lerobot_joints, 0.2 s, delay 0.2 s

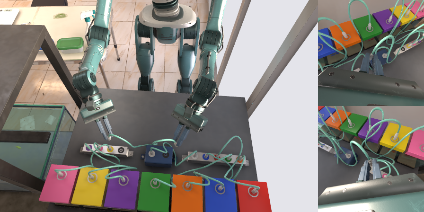R joints 39 11 -12 69 35 -64 -32, 680 -183 172, 62 36 -70, 57 -82 9, 10. L joints 43 -7 -6 63 16 -64 -32, 691 67 181, 61 -36 -70, -60 -79 -12, 10. Torso joints 480. Base. Camera 990 28 881, -53 -4 -85, -7 100 -1
{"right_j1.pos": 39.3, "right_j2.pos": 11.4, "right_j3.pos": -11.6, "right_j4.pos": 68.9, "right_j5.pos": 35.1, "right_j6.pos": -63.8, "right_j7.pos": -31.8, "right_grip.pos": 9, "left_j1.pos": 43.0, "left_j2.pos": -6.9, "left_j3.pos": -6.5, "left_j4.pos": 62.6, "left_j5.pos": 16.1, "left_j6.pos": -63.8, "left_j7.pos": -32.4, "left_grip.pos": 9, "t1.pos": 480.3, "forward.pos": 0.0, "left.pos": 0.0, "turn_left.pos": 0.0}

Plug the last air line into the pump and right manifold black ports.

{"right_j1.pos": 30.9, "right_j2.pos": 7.0, "right_j3.pos": -8.9, "right_j4.pos": 63.2, "right_j5.pos": 39.3, "right_j6.pos": -43.9, "right_j7.pos": -36.0, "right_grip.pos": 0, "left_j1.pos": 36.1, "left_j2.pos": -10.7, "left_j3.pos": -4.2, "left_j4.pos": 55.6, "left_j5.pos": 18.9, "left_j6.pos": -42.2, "left_j7.pos": -31.7, "left_grip.pos": 0, "t1.pos": 480.5, "forward.pos": 0.0, "left.pos": 0.0, "turn_left.pos": 0.0}
